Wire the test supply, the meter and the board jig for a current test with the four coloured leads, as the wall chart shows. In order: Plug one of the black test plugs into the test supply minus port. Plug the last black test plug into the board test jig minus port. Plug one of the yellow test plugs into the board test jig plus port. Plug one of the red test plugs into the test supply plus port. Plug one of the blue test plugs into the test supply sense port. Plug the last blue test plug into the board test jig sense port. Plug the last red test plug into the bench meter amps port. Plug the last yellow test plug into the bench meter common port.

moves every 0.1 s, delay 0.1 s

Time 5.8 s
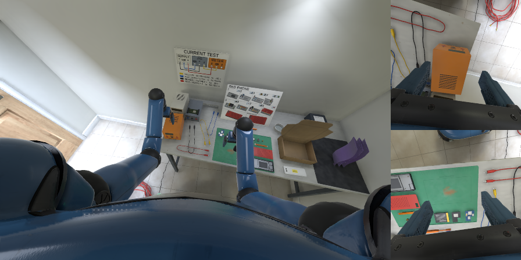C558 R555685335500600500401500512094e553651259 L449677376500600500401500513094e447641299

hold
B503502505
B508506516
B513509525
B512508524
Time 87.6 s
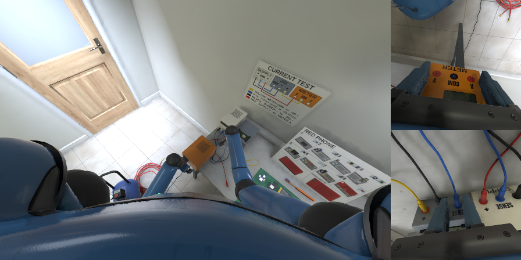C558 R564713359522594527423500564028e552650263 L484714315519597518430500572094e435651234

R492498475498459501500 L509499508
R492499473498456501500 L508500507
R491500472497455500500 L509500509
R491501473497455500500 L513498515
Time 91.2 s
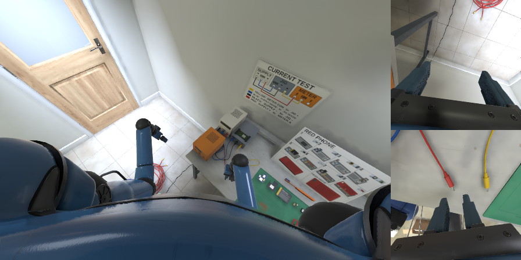C558 R550713293496599485596500472028e552652221 L438701361515597521418500557094e442652270

R499506514504492499500 L516503489500502500500
R499512515505492499500 L527505481500503500500
R500518511504493500500 L535506475500503500500
R500521506503496500500 L539507473500504500500
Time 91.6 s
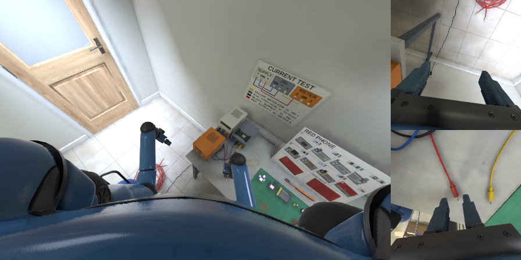C558 R550718298498600490598500482028e553652223 L447703354515597520420500559094e444653264

R500521502 L539507472500505500500
R500516500 L539507472500505499500
R500510500500500500472 L539508473500504499500
R500505500 L539508473500504499500
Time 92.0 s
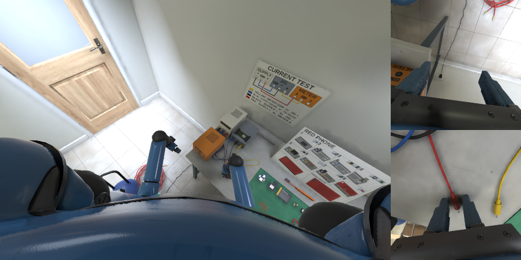C558 R549726299499600492599500484028e552652225 L464706342516597520424500565094e445653253

L540507473500505499500
L540507473500505500500
L540507475500504500500
L538507484500503499500
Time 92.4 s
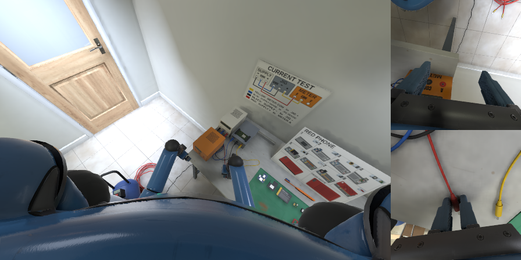C558 R550727299499600492599500484013e553652226 L481710330517597519428499570094e443653245

L535506495499503499500
L531505506499502499500
L528504512
L523503513
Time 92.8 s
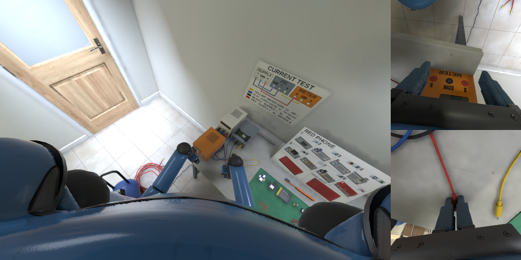C558 R550727299499600492599500484011e553652226 L496713329518597518431500572094e443653249

L517502511
L509501506
hold
hold
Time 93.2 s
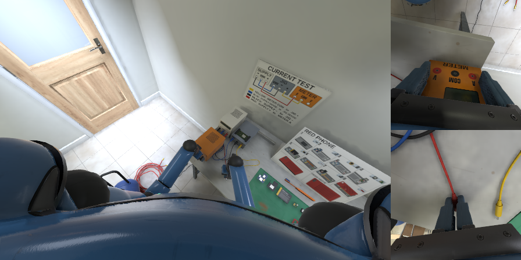C558 R550727299499600492599500484011e553652225 L502714332518597518431500572094e447653256

hold
hold
R499491497
R498482493
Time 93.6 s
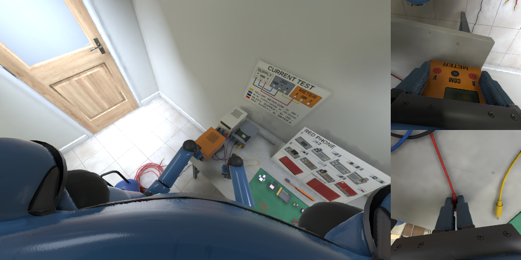C558 R549725299499600492599500484011e553652225 L502713332518597518431500572094e447653255

R494477489500502500500
R490476487500504500500 L500499500
R483479484500509500500 L502500502
R477483484500513500500 L504500504
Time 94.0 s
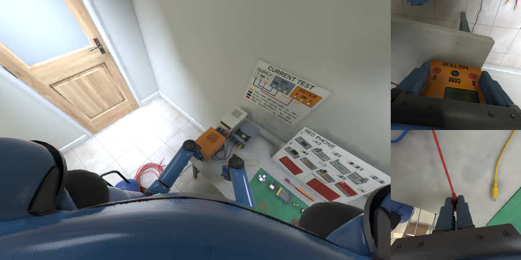C558 R545715293498600493597500477011e555651218 L502714333519597518431500572094e447653256

R474486484499515501500 L504500504
R474487483499515501500 L504500504
R474488483500515501500 L505499504
R474488483500514501500 L506498506
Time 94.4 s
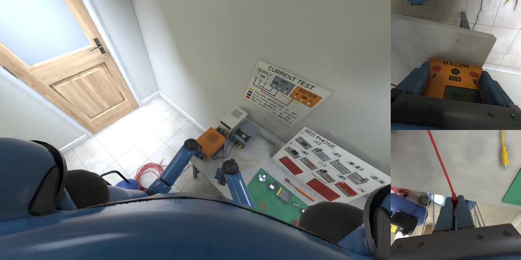C558 R533709286497600493590500456011e561649214 L504714334518597517431500572094e449653258

R477489486499512501500 L508498508
R482491488499511501500 L509498510
R485493489499509501500 L509498510
R487494489499508501500
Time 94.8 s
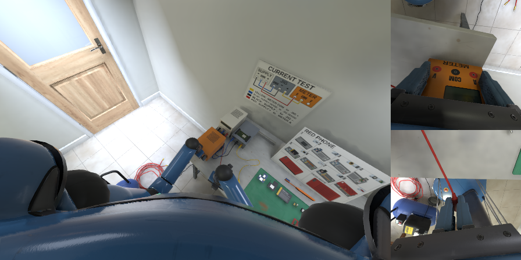C558 R526705282496600494582500443011e566649215 L505714335517597516431500572094e450653260

R488495490499507500500
R489495491499506500500
R493496493499504501500
hold
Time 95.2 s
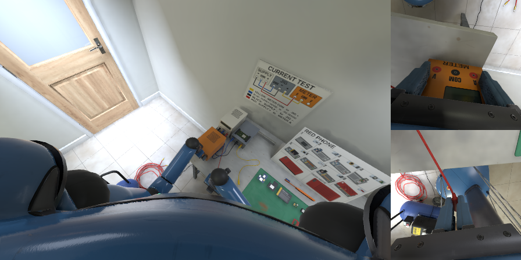C558 R520703278495600495576500435011e569649216 L505714335517597515431500573094e450653260

hold
hold
hold
hold
R495502509499512500500 L498495502
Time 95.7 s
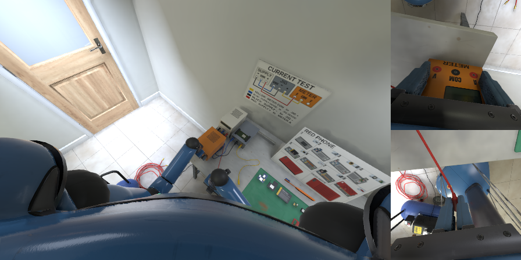C558 R520703277495600494575500434011e570648216 L505714335517597516431500573094e450653260

R489504516500526500500 L487493499
R485505520500534500500 L470494497501498499500
R483505522500537500500 L457492500501497499500
R482504523500539500500 L453491509501496500500
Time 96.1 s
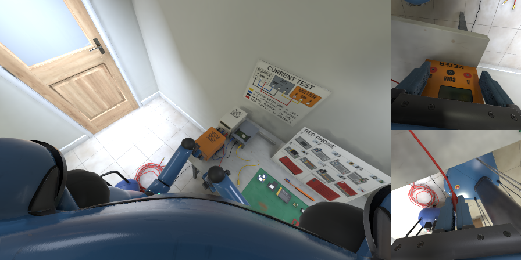C558 R515704282493600496550500413011e565650220 L497712334518597518430500572094e446653255

R482504523501540500500 L454492517500496500500
R484505524501540500500 L455493521500495500500
R486505526500540501500 L456493523500495501500
R486505527500540501500 L456493523500496501500
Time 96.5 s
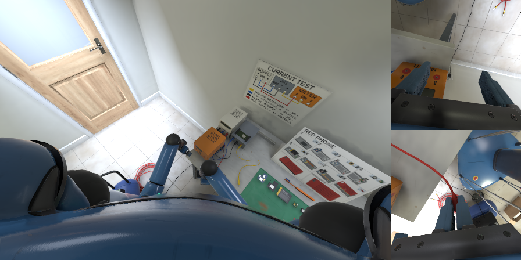C558 R507707294492600501485500401011e559653231 L475708342518596519425500567094e446653254

R487505527500540500500 L455493523500496501500
R487504527500540500500 L454492522500495501500
R487504527500540500500 L454492522500495500500
R488504527500540500500 L455492522500496500500
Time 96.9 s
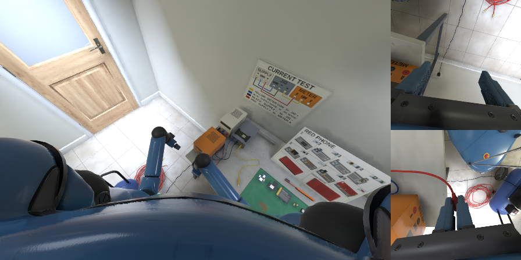C558 R502709305494600505436500423011e553653238 L458705351516597520422500562094e445653259

R490505527500539500500 L458492521500496501500
R492505526500539500500 L468494516500496501500
R493505525501540500500 L478496511
R493505524501540500500 L489498505500499501500
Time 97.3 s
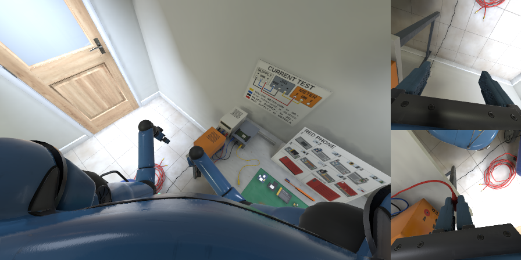C558 R497712318499600507402500481011e544652250 L440702360515597521418501557094e443652269

R493505524500539500500 L497499501
R494506524500540501500
R494507523501538501500
R495507521501530500500
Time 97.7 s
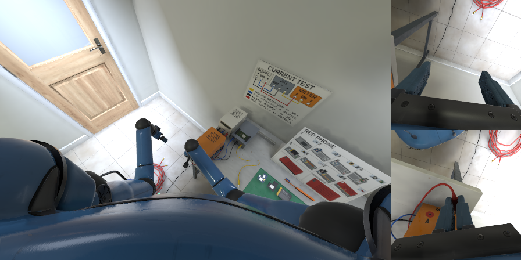C558 R494715329503600507408500540011e537649261 L438702361515597521418500557094e442652270

R497507519500523500500
R498508517500518500500
R498507514500515500500
R499503508501509501500
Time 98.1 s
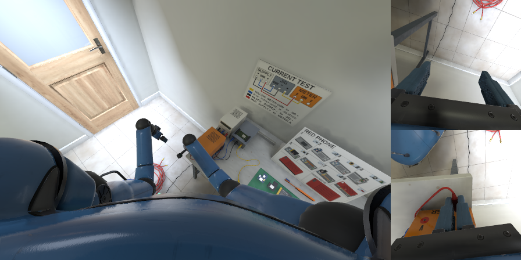C558 R493718337506600505427501568011e533646269 L438702361514597521418500557094e442652270

hold
R500499500500500500500
hold
hold
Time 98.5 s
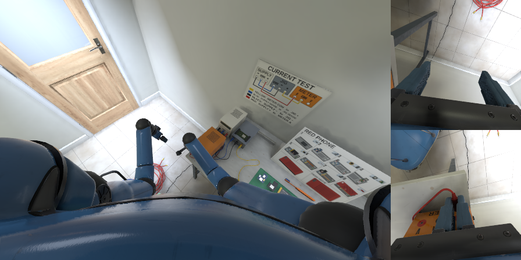C558 R493719338506600506431500572011e533646269 L438702361514597521418500557094e442652270

hold
hold
R500500499
R500500500
R502500502
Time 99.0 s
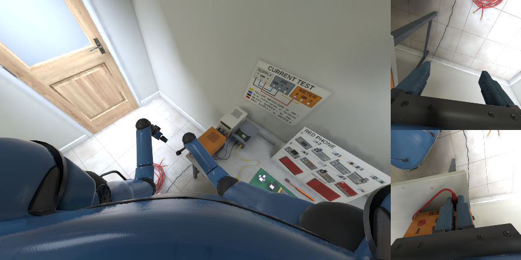C558 R493719338506600505430500572011e533646269 L438702361514597521418500557094e442652270

R504500504
R505500505
R505499505
R506499505
